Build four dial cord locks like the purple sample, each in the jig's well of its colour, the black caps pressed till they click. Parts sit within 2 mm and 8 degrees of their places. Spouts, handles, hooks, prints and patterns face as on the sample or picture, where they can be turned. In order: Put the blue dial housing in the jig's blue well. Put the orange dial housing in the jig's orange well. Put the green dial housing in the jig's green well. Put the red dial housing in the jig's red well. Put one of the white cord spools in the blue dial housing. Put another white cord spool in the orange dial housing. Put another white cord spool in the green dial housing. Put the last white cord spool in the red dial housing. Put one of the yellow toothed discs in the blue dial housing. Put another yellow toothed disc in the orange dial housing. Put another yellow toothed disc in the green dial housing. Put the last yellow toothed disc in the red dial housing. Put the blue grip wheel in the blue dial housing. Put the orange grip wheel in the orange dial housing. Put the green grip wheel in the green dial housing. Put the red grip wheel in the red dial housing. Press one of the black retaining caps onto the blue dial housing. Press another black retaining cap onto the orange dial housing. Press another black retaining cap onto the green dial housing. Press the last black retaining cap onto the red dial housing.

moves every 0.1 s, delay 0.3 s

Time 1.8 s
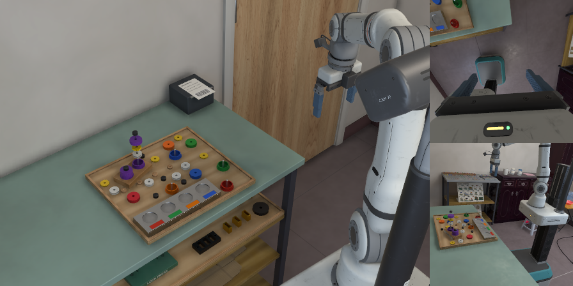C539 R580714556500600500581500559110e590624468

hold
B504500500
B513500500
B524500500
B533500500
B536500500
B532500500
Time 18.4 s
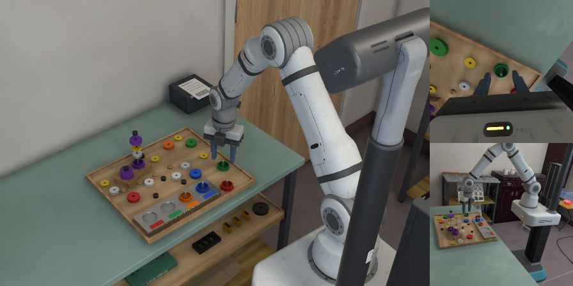C539 R508782579500600500594500467048e541651528

hold
R500501500
R500499500500500500481
hold
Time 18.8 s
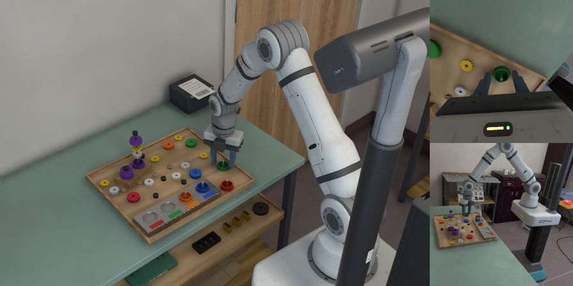C539 R508786579500600501594500467048e540654530

hold
hold
hold
hold
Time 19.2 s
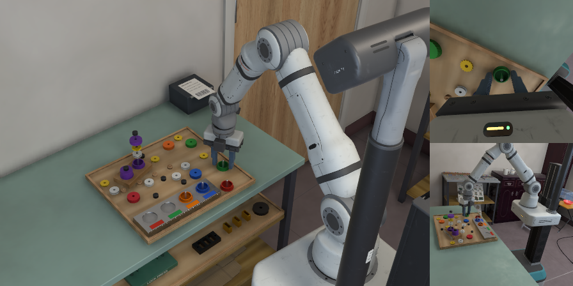C539 R508785579500600501594500467034e540654530

R500498500500500500494
R499487498500498500500
R497475495500495500500
R490471486500489500500
R481474477500483500500
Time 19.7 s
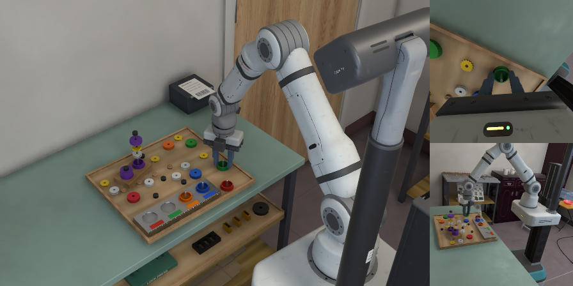C539 R508783578500600500595500468034e541652529

R475482470500481500500
R473490466499481500500
R472496465499481500500
R472499465500481500500
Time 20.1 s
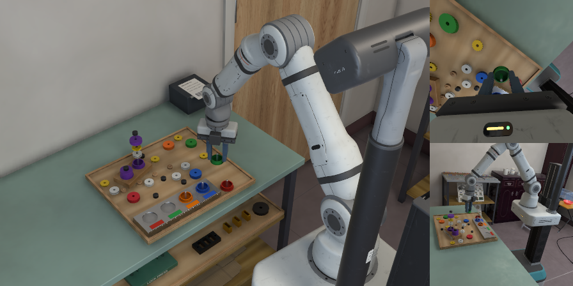C539 R501773569500600501599500490034e540645519

R472500465500481501500
R472500465500480501500
R472500465499481500500
R472501464499482500500
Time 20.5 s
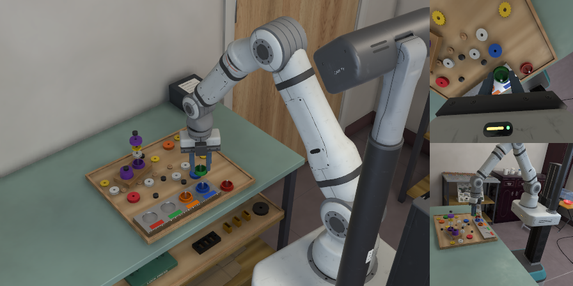C539 R488772554500600501598500519034e535643511

R471504464500484500500
R472508465500487500500
R479513474500492500500
R487517484
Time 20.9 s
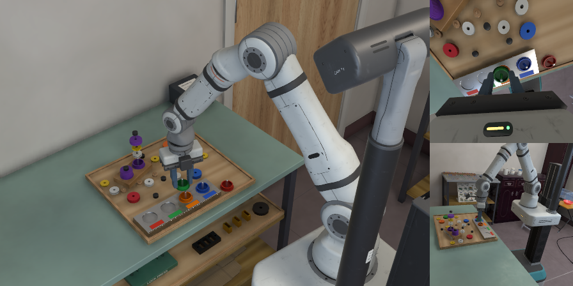C539 R476772538500600501589500545034e528644504

R494513493
R499508498
hold
hold
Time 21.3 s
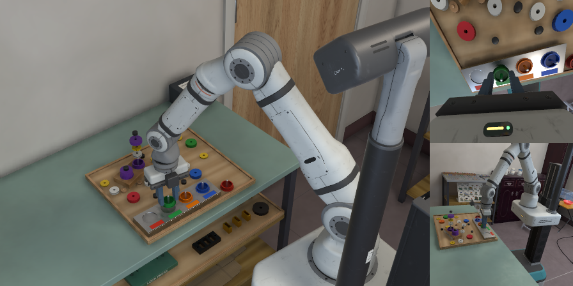C539 R469779530500600501586500551034e521648501

R500500500
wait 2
R500502500
R499504500
R499504500
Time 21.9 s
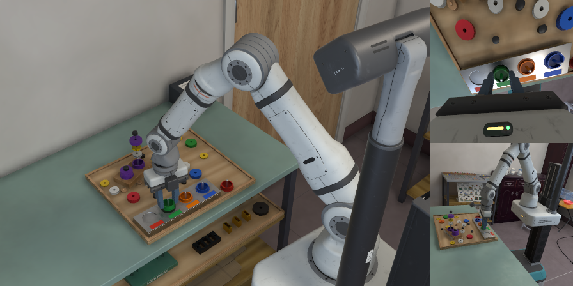C539 R469779530500600501586500551034e521648502

R500503500
R501503500
R501503500
hold
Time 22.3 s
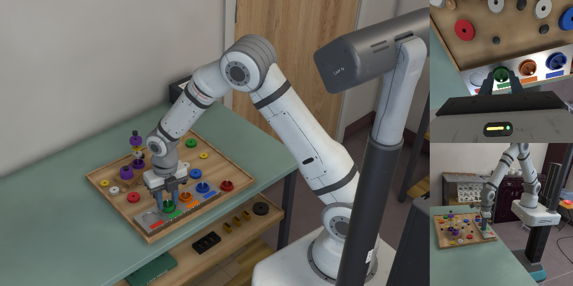C539 R469781530500600501586500551034e520649502

R500501500
hold
hold
R500500500500500500510
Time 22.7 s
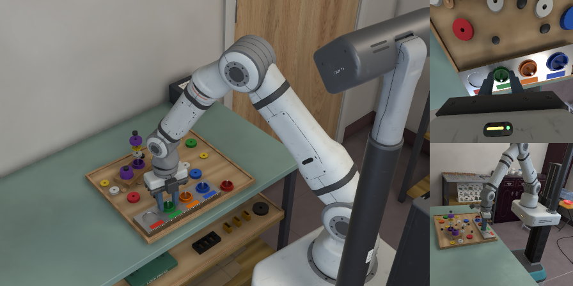C539 R469782530500600501586500551034e520649502

hold
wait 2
R500500500
hold
R501493500
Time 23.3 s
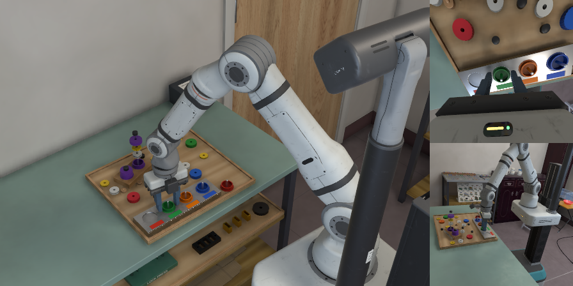C539 R469782530500600501586500551044e520649502

R502481501
R511473507500498500500
R525472516500496500500
R537478523499496500500
R544488527499495500500
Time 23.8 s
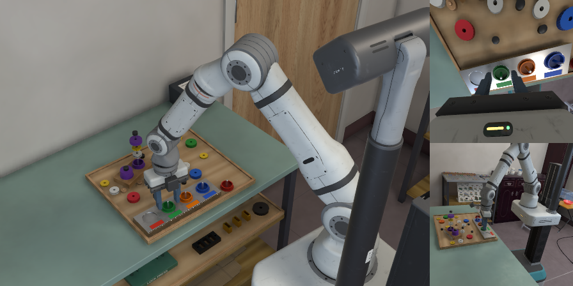C539 R470777530500600501586500552044e524645501

R546496528500495500500
R546499529501495500500
R545502528500495500500
R545507528500495499500
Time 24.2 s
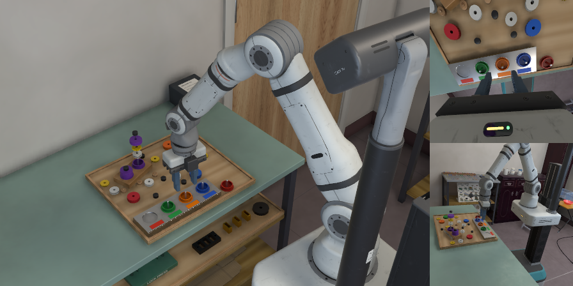C539 R487769541499600500582501558044e537639504

R537512524501496499500
R524515515501497499500
R512514507
R504507502500499500500
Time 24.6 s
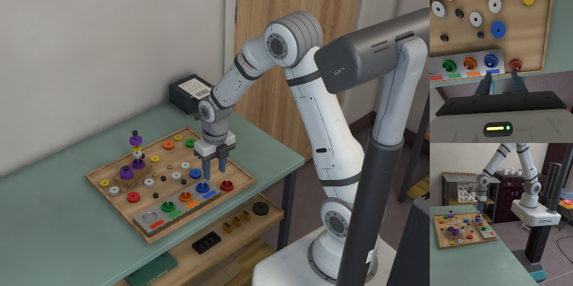C539 R506771553499600500577501563044e545639511

hold
hold
hold
R500511500
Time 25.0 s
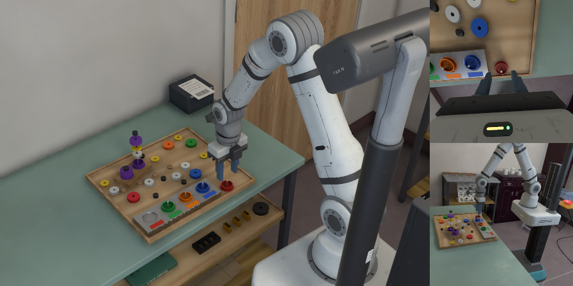C539 R511775556499600500576500565044e545640514

R500521500
R500521501
R500515500
R500510500
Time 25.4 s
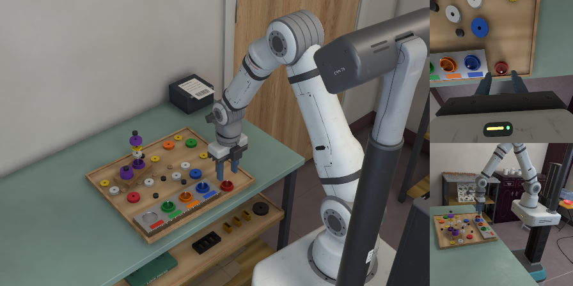C539 R511778556499600500576500565044e542643517

R500508500
hold
hold
R500499499500500500485
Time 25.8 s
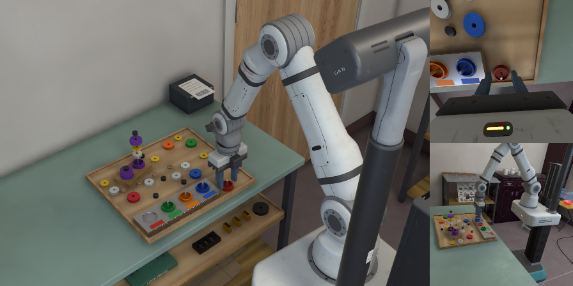C539 R511785556500600500576500565044e540646520

hold
R500500500
hold
hold
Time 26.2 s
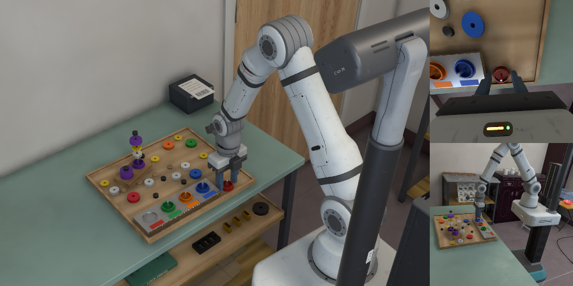C539 R511785556500600500576500565044e540646520

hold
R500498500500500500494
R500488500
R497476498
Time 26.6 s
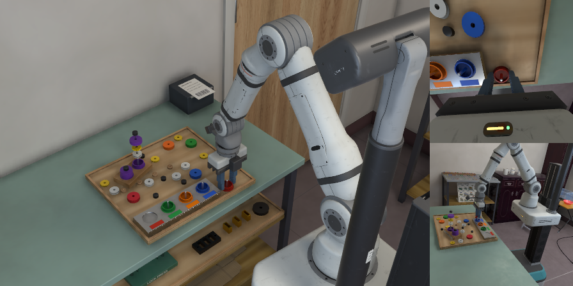C539 R511785556500600500576500565034e540646520

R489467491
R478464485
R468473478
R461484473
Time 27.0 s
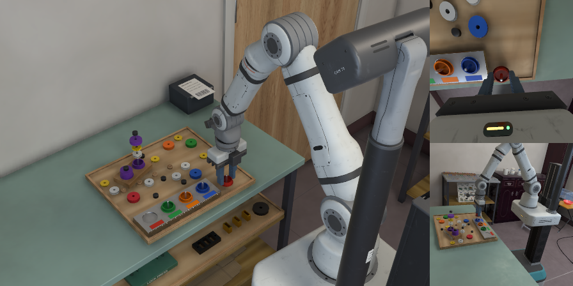C539 R509776555499600500576500565034e543641514

R457494471
R456498471
R457500471
R457500471
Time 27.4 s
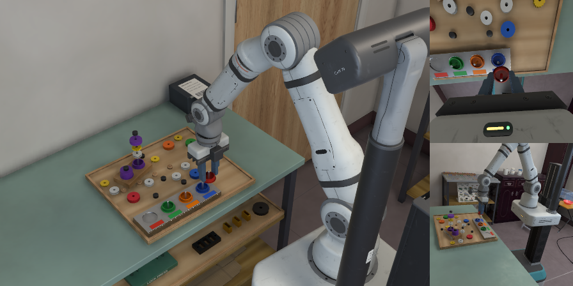C539 R493768544500600501576500565034e539638504

R457501471
R457503471
R459510472
R463517475
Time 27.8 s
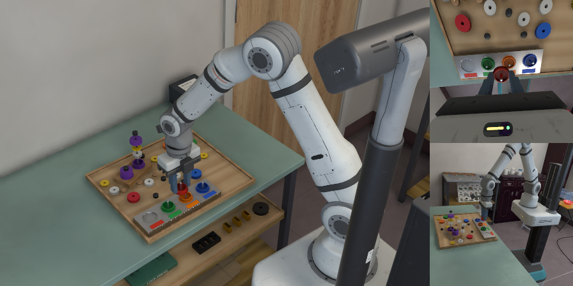C539 R474768531500600500576500565034e529641499

R475521484
R488521493
R497515498
R499508500
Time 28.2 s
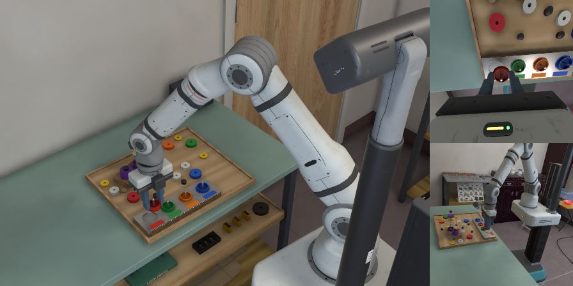C539 R458775520500600500576500565034e518648495

R500503500
R501501500
hold
hold
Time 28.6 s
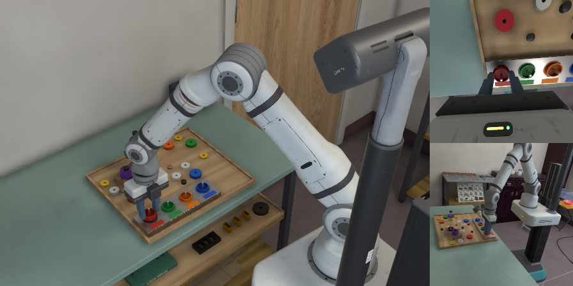C539 R457779520499600500576500565034e515651496

R500501500
R500503501
R500504501
R500504500
R500503500
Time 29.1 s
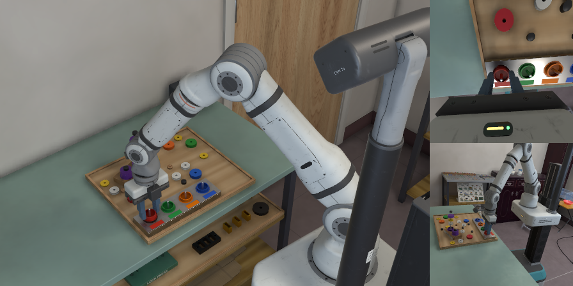C539 R457780520499600500576500565034e515651496

R500503500
R500504500
hold
hold
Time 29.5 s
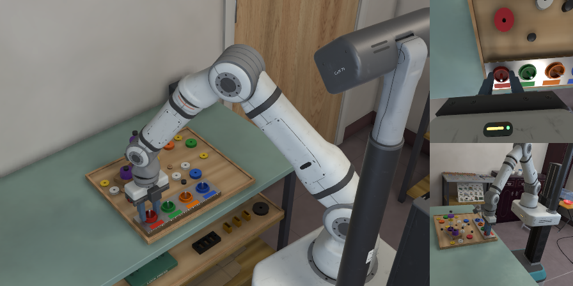C539 R457781520499600500576500565034e514652497

hold
R500501500
R500500500
R500501500
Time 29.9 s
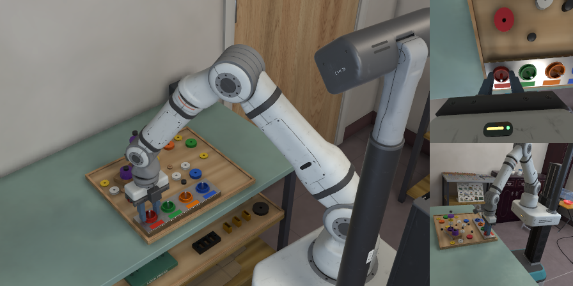C539 R457781520499600500576500565034e514652497

R500503500
hold
hold
R500501500
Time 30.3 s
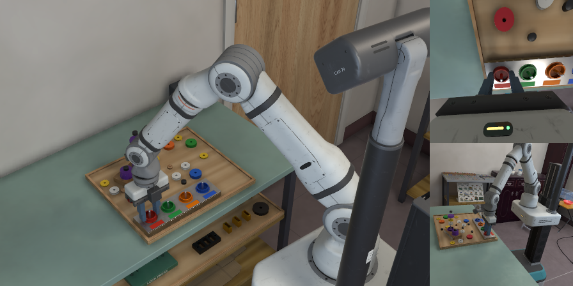C539 R457781520499600500576500565034e514652497

R500499500
R500499500
R500502500
R500502500
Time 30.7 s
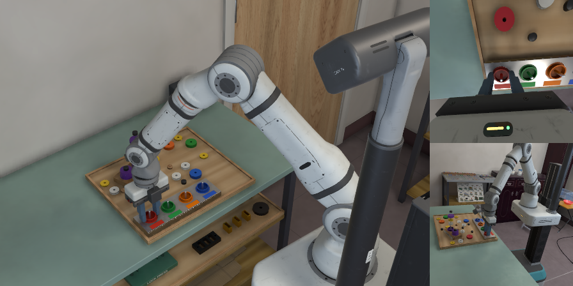C539 R457781520499600500576501565034e514652497

hold
hold
R500501500500500500510
hold
hold
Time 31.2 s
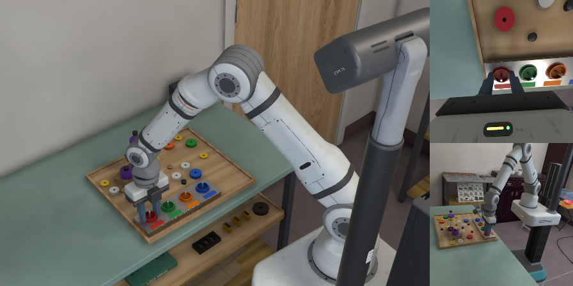C539 R457782520499600500576501565034e514652497

hold
hold
hold
R501493501
R502481504
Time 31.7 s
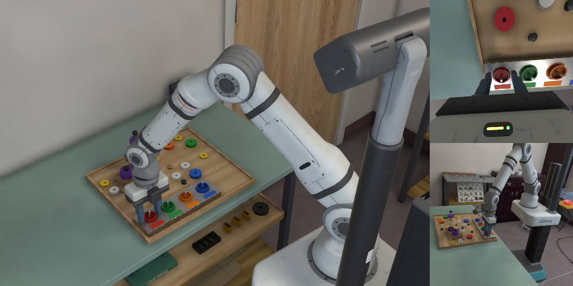C539 R457782520499600500576501565044e514652497

R505475515501498500497
R511477532500496500500
R514484545500496500500
R517492550500496499500
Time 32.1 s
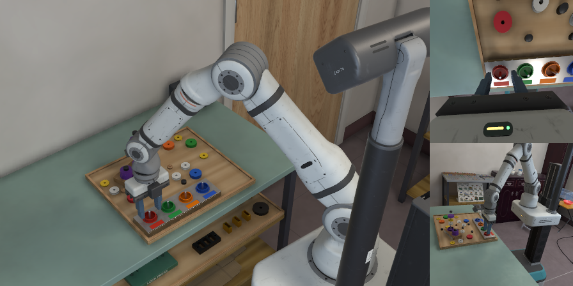C539 R458776523499600501575500566042e517649497

R517497550500495499500
R517501552500495500500
R517506551500495500500
R516512548501495500500
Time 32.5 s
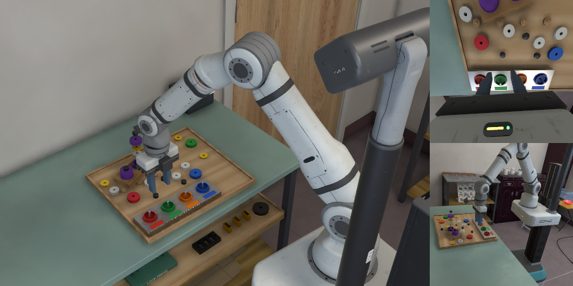C539 R465771543500600500570500571041e523649506

R513518538501496500500
R508522522500497500500
R503517509
R500508502501499500500
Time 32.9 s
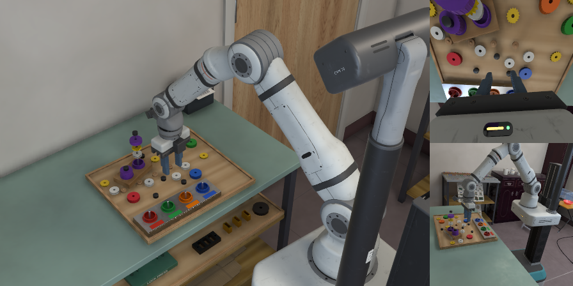C539 R472776564500600500565500576041e524655518

hold
hold
R500500500
R500504500
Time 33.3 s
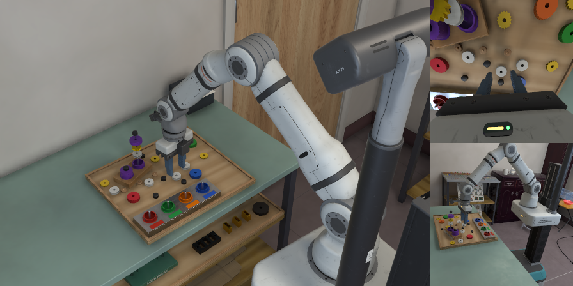C539 R473781566500600500563500577041e523658521

R500510500
R500513500
R500511500
R501507499
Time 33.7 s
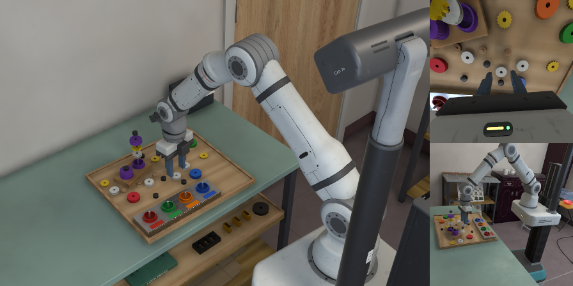C539 R473783566500600500563500577041e522659522

hold
R500500500
R500499500500500500481
hold
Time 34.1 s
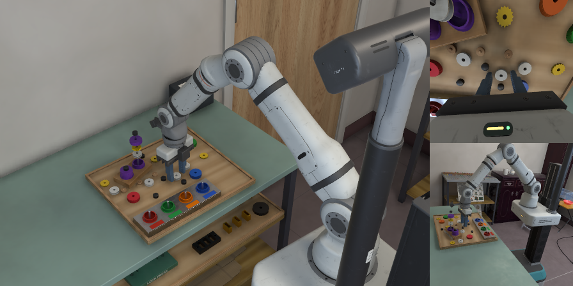C539 R473786566500600500563500577041e521661522

hold
hold
R500498500
R501488499500501500500
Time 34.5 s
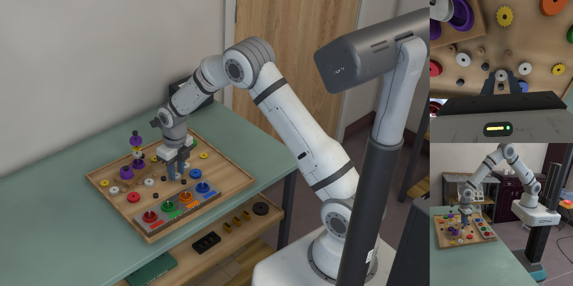C539 R473786566500600500563500577027e521661522

R504478496500502500495
R516473487500505500500
R528475477500507500500
R535483471500508500500
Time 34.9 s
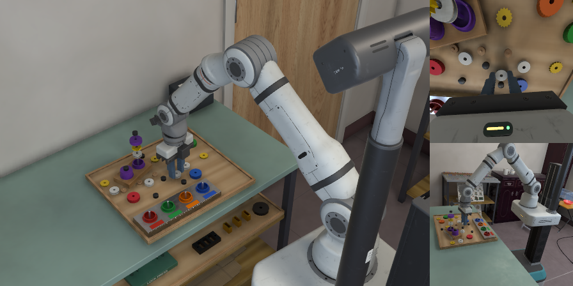C539 R473781566500600500565500576026e523657521

R536491470500509500500
R530497476500507499500
R521499483499504499500
R511500491499502500500
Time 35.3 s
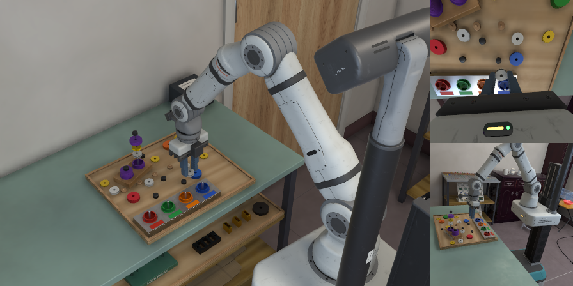C539 R487774554499600501573500568026e533645512

R503500497500501500500
R500500500
hold
hold
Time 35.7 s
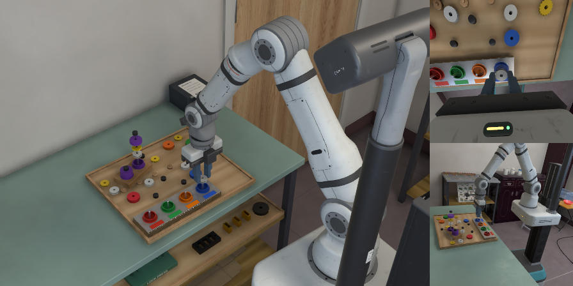C539 R493773550499600501576500565026e536642510

R500502500
R500504500
R500505500
R500506500
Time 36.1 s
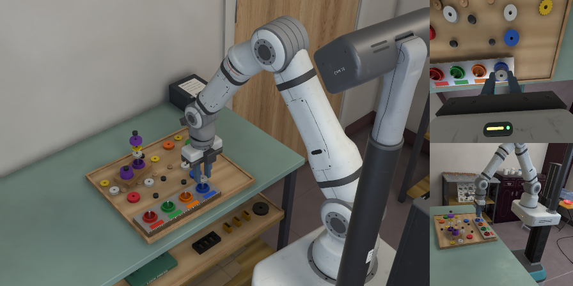C539 R493774550500600501576500565026e536642510

R500509500
R500512500
R500510500
R500507500
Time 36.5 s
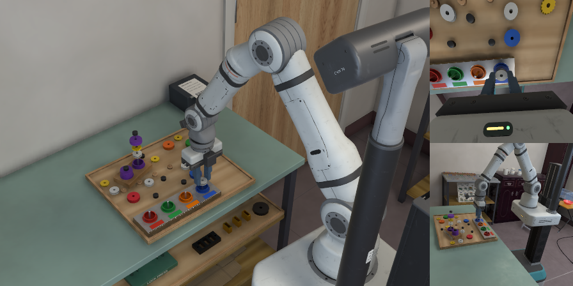C539 R493777550500600501576500565026e534644511

R500503500
hold
hold
R500500500500500500512
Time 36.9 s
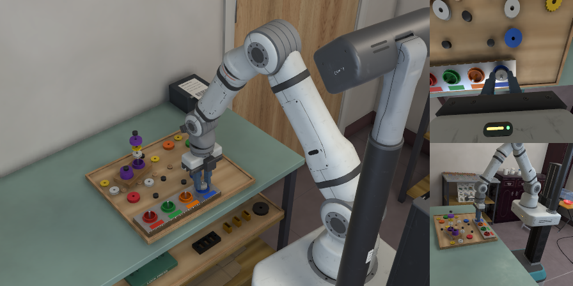C539 R493780550500600501576500565026e533645513

hold
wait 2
R500498501
R497492506
R492487515
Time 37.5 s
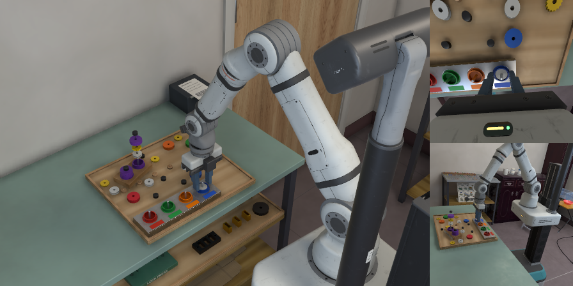C539 R493780550500600501576500565038e533645513

R485490530
R479496543
R477501549
R478505547
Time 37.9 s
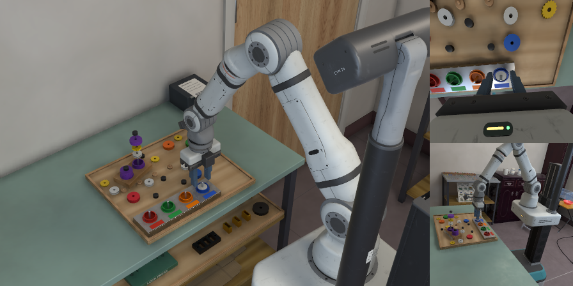C539 R490777555500600501576500565038e533646515

R483510535
R489513521
R495508509
R499502502
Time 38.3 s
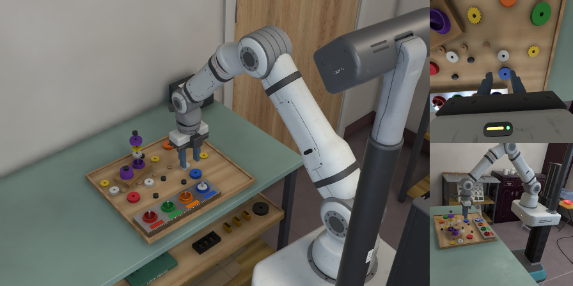C539 R481778575500600500576500565038e528657525

hold
R500500500
R500501500
R500507500
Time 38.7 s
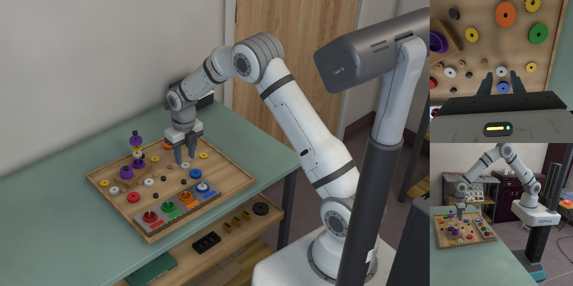C539 R479781578500600500576500565038e527660527

R500513500
R500513500
R500508500
R501504499
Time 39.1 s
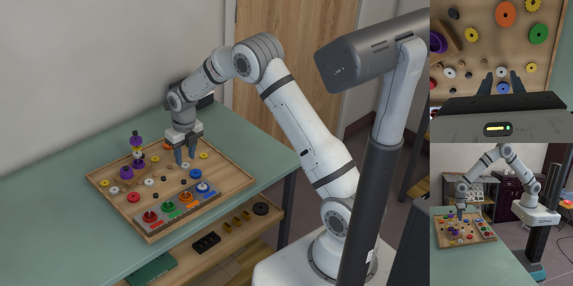C539 R479783578500600501576500565038e526662528

hold
R500500500
R500499500500500500483
hold
